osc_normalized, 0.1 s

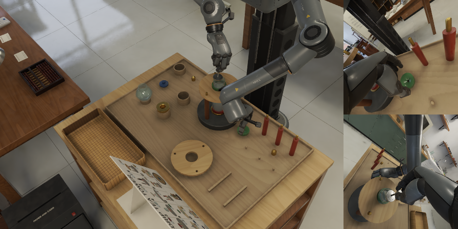R 423 196 290, 17 -5 -99, 25 97 0, 5, tips 17 34 124, 24 55 125, 6 56 124, -14 42 56. L 411 342 62, -2 -1 -100, 87 50 -2, 64, tips 17 -7 124, 27 -87 125, 6 -87 125, -13 -40 67. Base. Camera 1092 943 1173, -33 -57 -75, -81 58 -9

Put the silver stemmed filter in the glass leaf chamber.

[-0.002, 0.003, -0.011, 0.018, 0.012, 0.000, 1.00, 0.000, 0.000, 0.000, 0.000, 0.000, 0.000, 0.000, 0.000, 0.000, 0.000, 0.000, 0.000, 0.000, 0.000, 0.000, 0.000, 0.000, 0.000, -0.33, 0.000, 0.000, 0.000, 0.000, 0.000, 0.000, 0.000, 0.000, 0.000, 0.000, 0.000, 0.000, 0.000, 0.000, 0.000]
